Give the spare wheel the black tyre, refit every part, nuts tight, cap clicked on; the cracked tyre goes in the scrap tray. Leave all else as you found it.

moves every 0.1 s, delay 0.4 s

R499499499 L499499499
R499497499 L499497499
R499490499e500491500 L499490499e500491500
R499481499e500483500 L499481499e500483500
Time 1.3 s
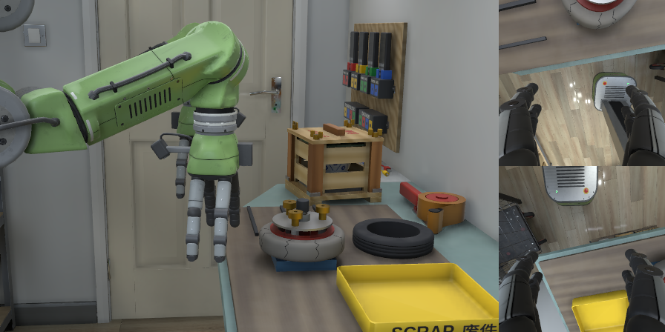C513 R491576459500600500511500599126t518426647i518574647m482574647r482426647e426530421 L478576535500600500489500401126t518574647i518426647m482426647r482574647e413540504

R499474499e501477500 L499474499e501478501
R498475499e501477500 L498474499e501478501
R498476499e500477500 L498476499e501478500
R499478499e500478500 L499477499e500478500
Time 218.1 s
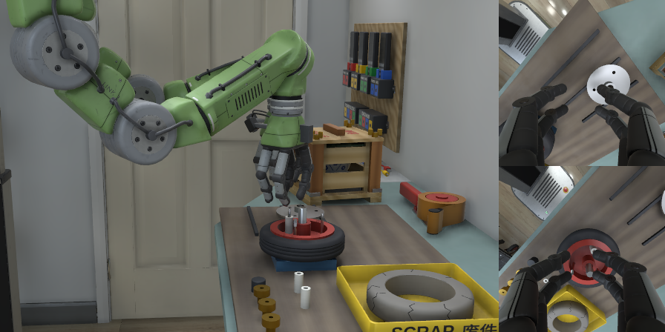C513 R519578521500600501551499586032t519476647i518524646m482525646r482475646e459542483 L520584581500600500564500577044t519530647i518469647m482470646r482530646e446539567

R506506436499441499500
R507513438499443499500
R507529449499453499500
R505542463499466500500
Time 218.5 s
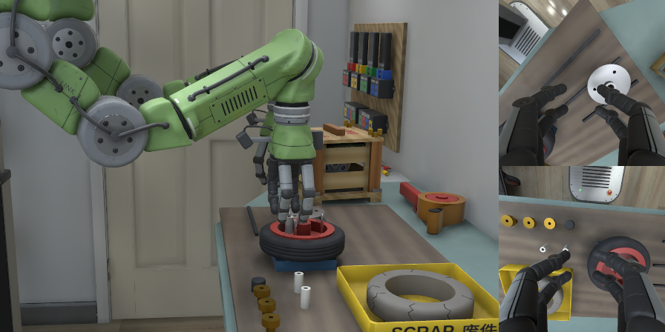C513 R520578494500600501471499596032t519476647i518524646m482525646r482475646e451540472 L520584580500600500564500577044t519530647i518469647m482470646r482530646e446539567

R503542480499481500500
R501533492499492499500
R499519499
hold
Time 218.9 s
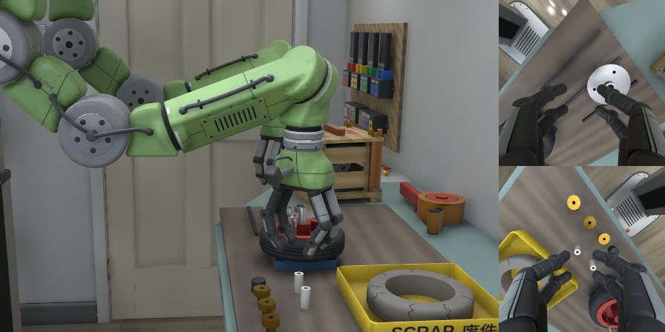C513 R523586471500600501415499552032t519476647i518524646m482525646r482475646e448539466 L520584580500600500564500577044t519530647i518469647m482470646r482530646e446539567

hold
hold
hold
hold
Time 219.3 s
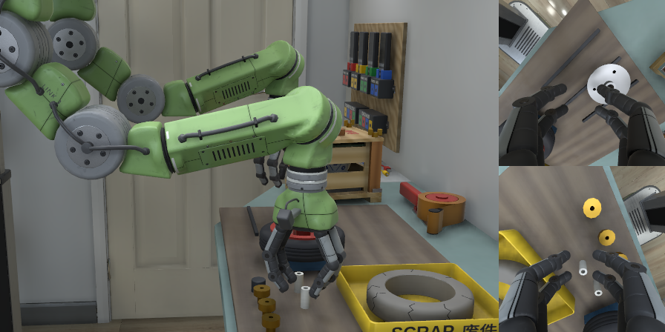C513 R523598468500600500409500542032t519476647i518524646m482525646r482475646e447543465 L520584580500600500564500577044t519530647i518469647m482470646r482530646e446539567

hold
hold
R500500501
hold
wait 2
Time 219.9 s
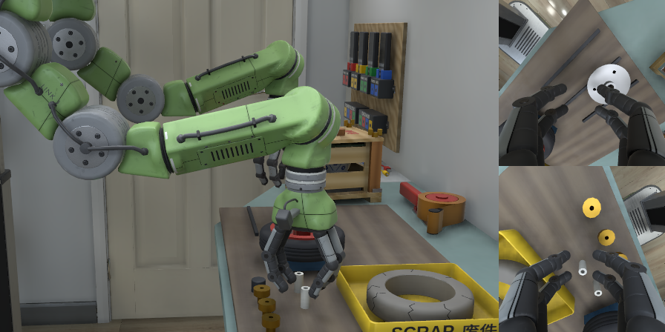C513 R523598468500600500409500542032t519476647i518524646m482525646r482475646e446543465 L520584580500600500564500577044t519530647i518469647m482470646r482530646e446539567

R499503500t500505500i500495500m500496500r500505500
R498506501
R498507501t500505500m500496500r500505500
R499506500501500500500t500505500i500495500m500496500r500505500
R499505500t500505500i500495500m500496500r500505500
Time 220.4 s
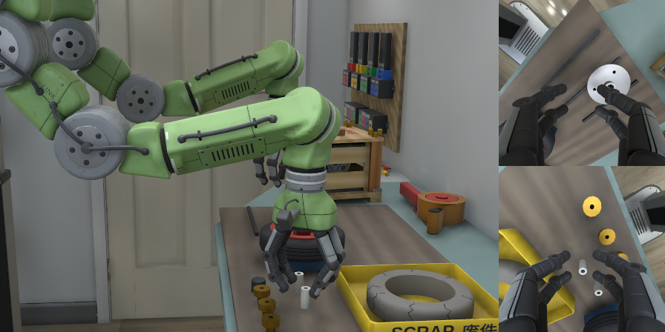C513 R524598468500600500409500542032t519476647i518524646m482525646r482475646e447543465 L520584580500600500564500577044t519530647i518469647m482470646r482530646e446539567

R499504500t500505500i500495500m500496500r500505500
R499502500t500505500i500495500m500496500r500505500
Rt500505500i500495500m500496500r500505500
Rt500505500i500495500m500496500r500505500
